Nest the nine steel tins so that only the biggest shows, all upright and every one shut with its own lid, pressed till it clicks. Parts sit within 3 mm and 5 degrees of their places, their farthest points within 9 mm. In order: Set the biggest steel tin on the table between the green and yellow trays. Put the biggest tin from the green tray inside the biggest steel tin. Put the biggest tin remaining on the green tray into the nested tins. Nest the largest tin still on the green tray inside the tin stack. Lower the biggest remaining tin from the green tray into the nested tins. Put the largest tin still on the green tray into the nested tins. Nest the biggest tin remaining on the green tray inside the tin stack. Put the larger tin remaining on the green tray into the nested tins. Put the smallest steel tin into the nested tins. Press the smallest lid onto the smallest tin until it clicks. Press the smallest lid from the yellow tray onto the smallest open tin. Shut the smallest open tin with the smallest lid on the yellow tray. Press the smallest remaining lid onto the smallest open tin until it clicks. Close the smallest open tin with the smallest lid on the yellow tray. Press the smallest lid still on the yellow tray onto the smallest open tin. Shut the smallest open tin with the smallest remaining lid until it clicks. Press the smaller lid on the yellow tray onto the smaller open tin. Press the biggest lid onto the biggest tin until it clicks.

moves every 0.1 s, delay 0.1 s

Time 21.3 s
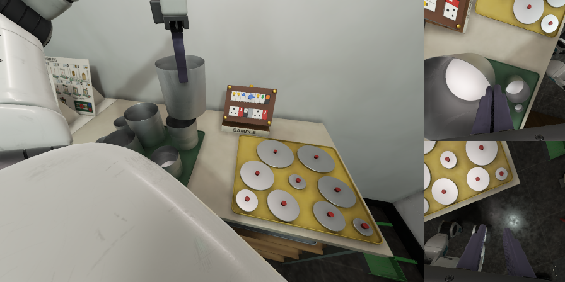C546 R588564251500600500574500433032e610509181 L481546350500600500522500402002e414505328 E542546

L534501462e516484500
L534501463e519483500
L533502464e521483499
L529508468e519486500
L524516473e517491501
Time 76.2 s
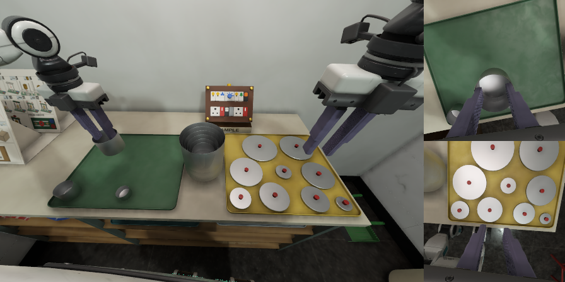C546 R557564301500600500599500490032e617509257 L417581333499600500599501490043e373519272 E506546

L550485503e522483523
L549485503e525484523
L549485503e527484522
L549485502e529484521
L550485503e532485521
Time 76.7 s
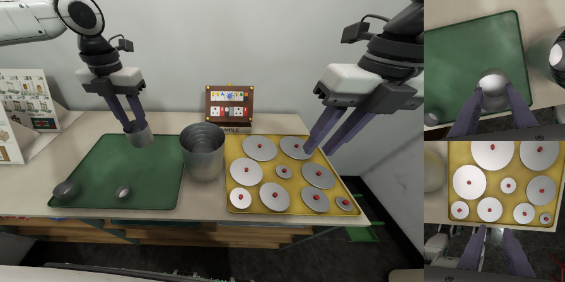C546 R557564301500600500599500490032e617509257 L445573334499600500599501490043e388510285 E506546

L550488503e534487520
L550491503e536489519
L551495503e538492518
L551499503e539494517
L550502502e539497515
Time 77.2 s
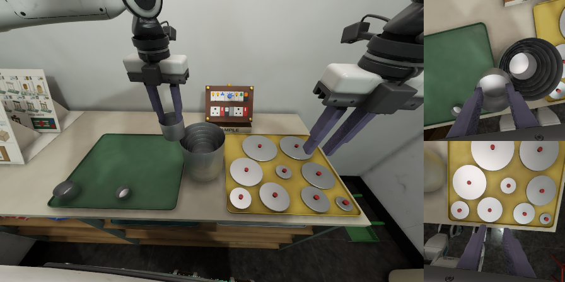C546 R557564301500600500599500490032e617509257 L473569335499600500599501490043e410504295 E506546

L546502502e538498512
L535501502e530499508
L523500501
L511500501
hold
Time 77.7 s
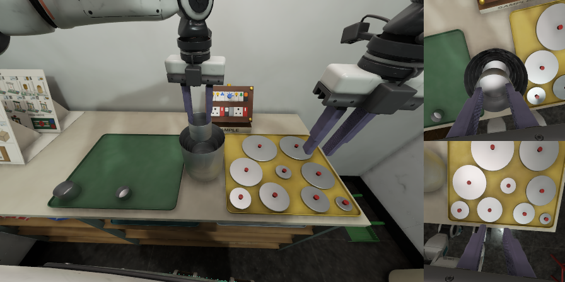C546 R557564301500600500599500490032e617509257 L489570336499600500599501490043e424504299 E506546

L500500500
hold
hold
L500509500
L500519500
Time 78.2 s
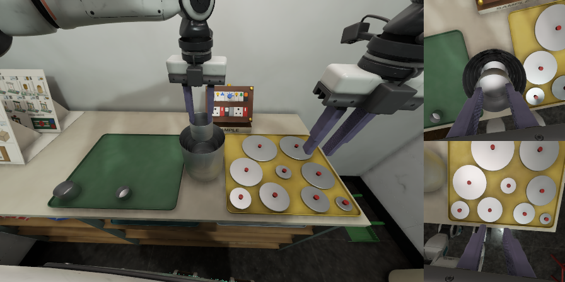C546 R557564301500600500599500490032e617509257 L490571336500600500599500490043e424504300 E506546

L500532500
L500540500e497515506
L499545500e498516506
L500546500e499518506
L500546500e502520507
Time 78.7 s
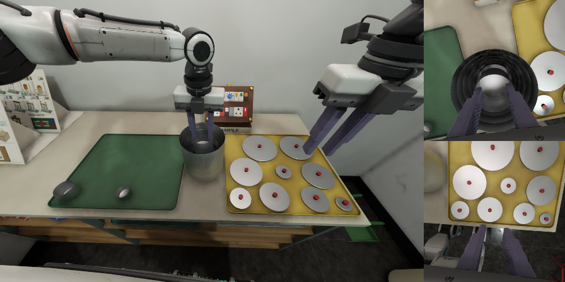C546 R557564301500600500599500490032e617509257 L490593336500600500599500490043e423513303 E506546

L500543500
L500535500
L500525500
L500515500
L500509500500500500490
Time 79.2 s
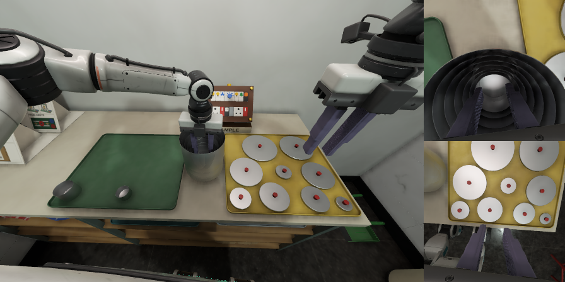C546 R557564301500600500599500490032e617509257 L490609336500600500599500490043e424521306 E506546

L500505500500500500490
L500503500500500500490
L500504500
hold
L500500500500500499479
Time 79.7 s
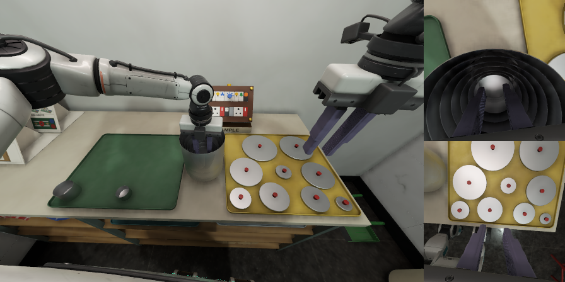C546 R557564301500600500599500490032e617509257 L489612336500600500599500490033e424522306 E506546

hold
L500499500500500500500
L500500500
hold
hold
L499491500
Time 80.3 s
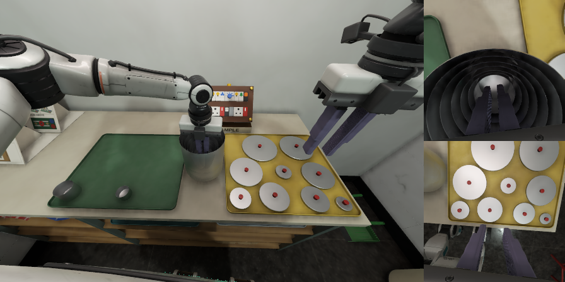C546 R557564301500600500599500490032e617509257 L489612336500600500599500490012e424522306 E506546

L497480499
L492468498e490480493
L487459496
L483454495
L481455495
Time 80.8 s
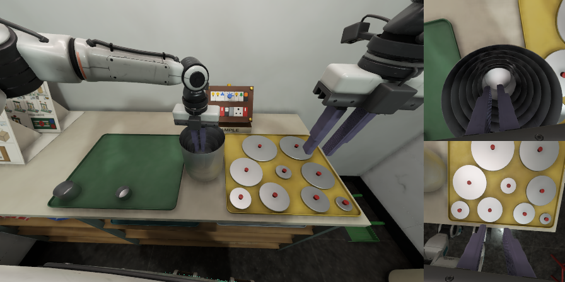C546 R557564301500600500599500490032e617509257 L485596335500600500599500490012e417513302 E506546

L480461495
L478471494e481486487
L472486492
L464498490
L457507489
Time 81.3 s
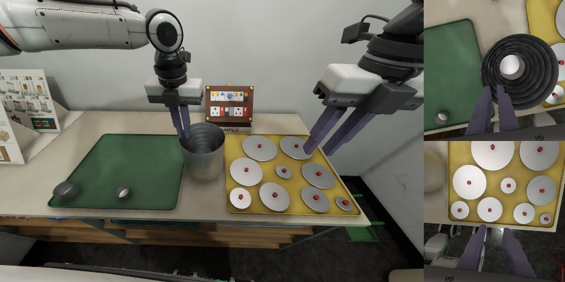C546 R557564301500600500599500490032e617509257 L472580331500600500599500490012e403508294 E506546

L454511488
L453513487e461510476
L452514487e463510473
L452514487
L453514487
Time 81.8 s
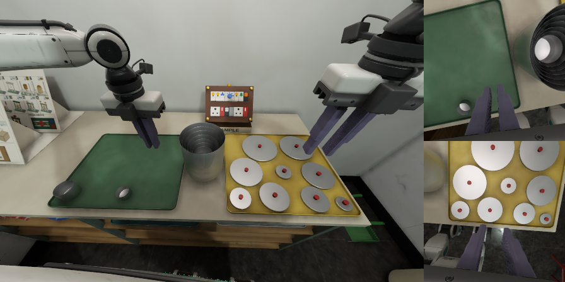C546 R557564301500600500599500490032e617509257 L449586325501600500599499490012e385513284 E506546

L453514488
L452514487
L452515487
L452515487
L452514487
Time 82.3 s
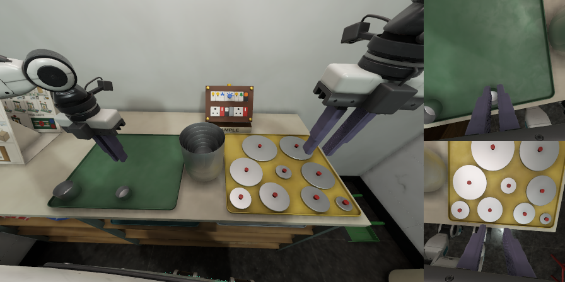C546 R557564301500600500599500490032e617509257 L422594318501600500599499490012e368525265 E506546

L453514487
L453514487
L452514488
L452514488
L453514488
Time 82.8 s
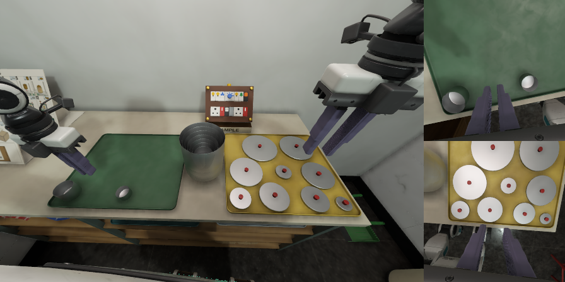C546 R557564301500600500599500490032e617509257 L393603310501600500599499490012e360539241 E506546

L455515488e499518472
L459515489e500517477
L471515492
L483513495
L492508498
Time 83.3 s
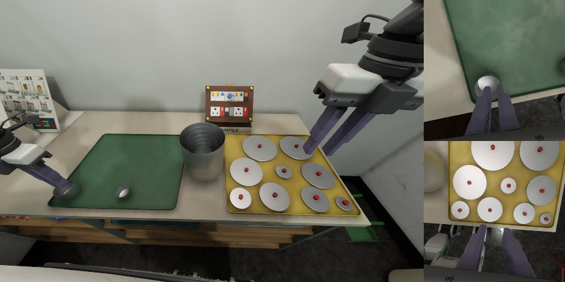C546 R557564301500600500599500490032e617509257 L373610305501600500599499490012e359546231 E506546

hold
hold
hold
hold
L500505501
L500510502
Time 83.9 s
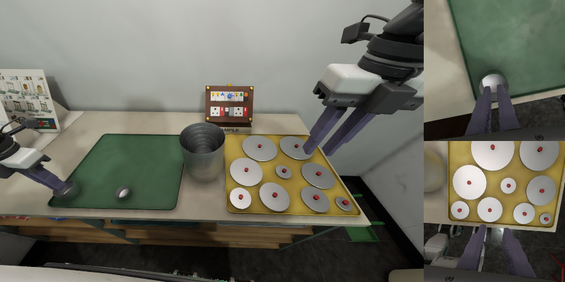C546 R557564301500600500599500490032e617509257 L371613305500600500599500490012e359546231 E506546

L500513502
L501514502500500500517
L500510501
L500505500
hold
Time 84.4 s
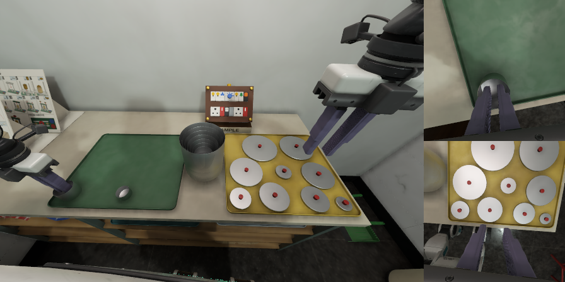C546 R557564301500600500599500490032e617509257 L371619305500600500599500490027e359545232 E506546

hold
hold
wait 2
L500492499
L500481500
L503469501
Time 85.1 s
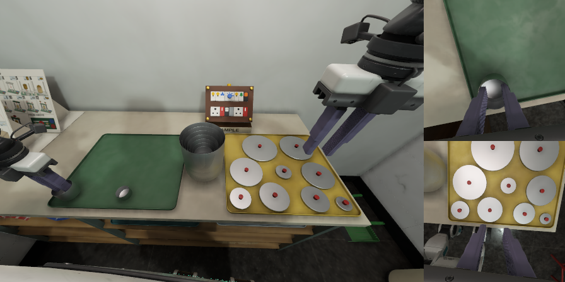C546 R557564301500600500599500490032e617509257 L371615305500600500599500490027e359545231 E506546

L507463502
L517468504500500500500
L527476507
L537481510
L544483512
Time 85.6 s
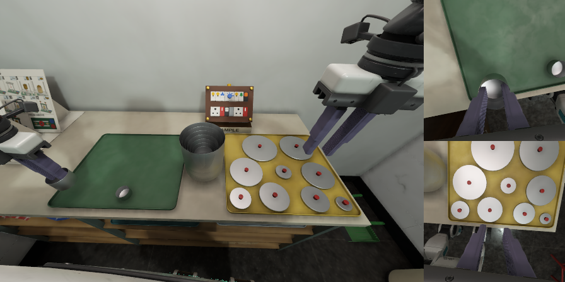C546 R557564301500600500599500490032e617509257 L383599308500600500599500490027e359541237 E506546

L548484513
L548485513
L548485513e509477533
L547485512e512474534
L547484513e516472535
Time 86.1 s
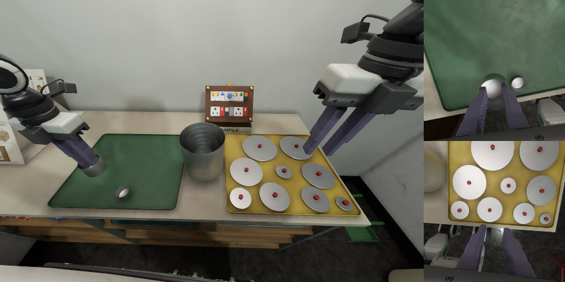C546 R557564301500600500599500490032e617509257 L407591315499600500599500490027e362532252 E506546

L548484513e519476536
L548484513e522477535
L547485512e525477533
L547484513
L547484513
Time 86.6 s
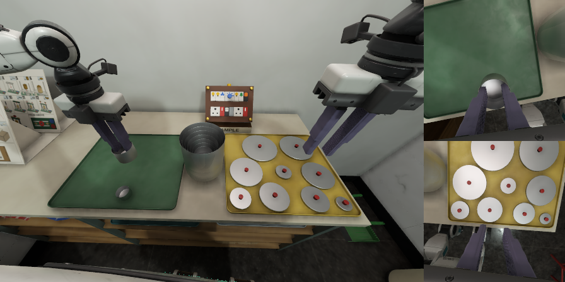C546 R557564301500600500599500490032e617509257 L433583321499600500599501490027e374518272 E506546

L548485513
L548485513e536482527
L548486513e538483524
L548489513e540486522
L549494513
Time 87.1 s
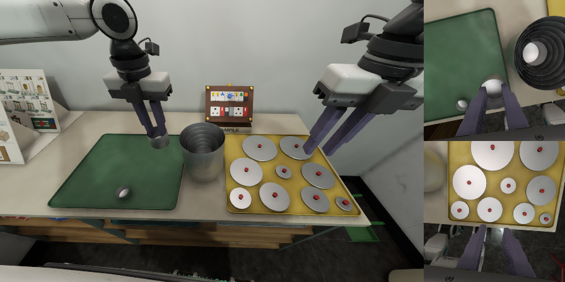C546 R557564301500600500599500490032e617509257 L462574329500600499600500490027e398506290 E506546

L549498513
L547501513
L544502512
L534502509e532499509
L522501506
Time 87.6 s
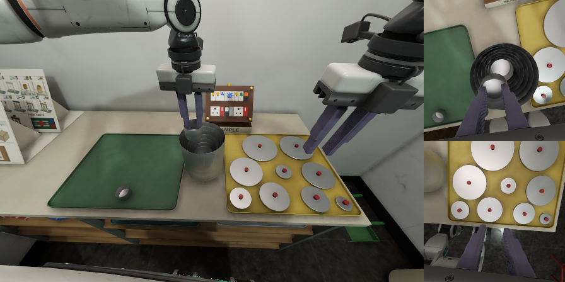C546 R557564301500600500599500490032e617509257 L487574335500600499599500490027e421505299 E506546

L510500503
L503500501
hold
hold
L499509500
L499519500
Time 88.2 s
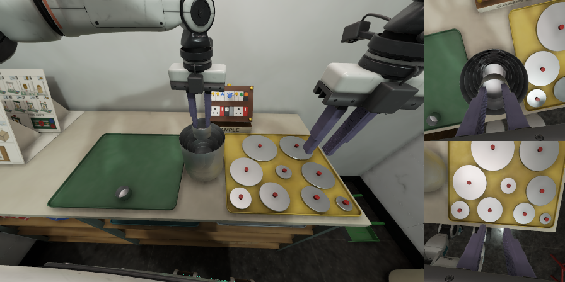C546 R557563301500600500599500490032e617509257 L490574336500600500599500490027e423506300 E506546

L499531500
L499539500
L500544500e500515506
L500545500
L500544500
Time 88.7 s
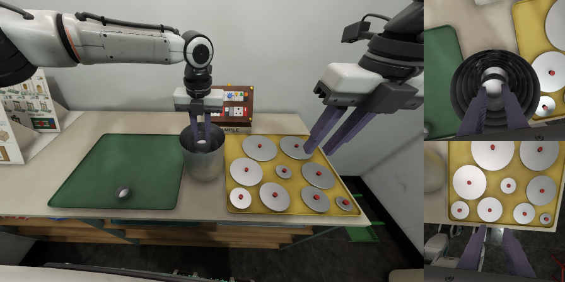C546 R557564301500600500599500490032e617509257 L489594336500600500599500490027e423514304 E506546

L500543500
L500535500
L500525500
L500515500
L500508500500500500490
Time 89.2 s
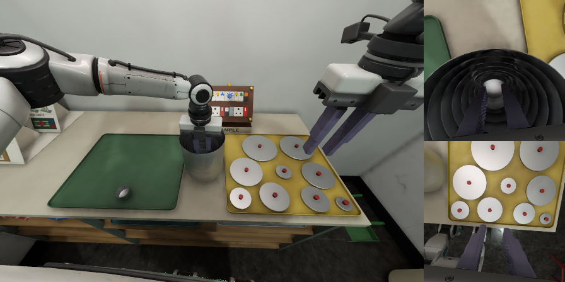C546 R557564301500600500599500490032e617509257 L489613336500600500599500490027e424523306 E506546

L500504500500500500490
L500504500500500500490e502498500
hold
L500503500500500500490
L500500500500500500494
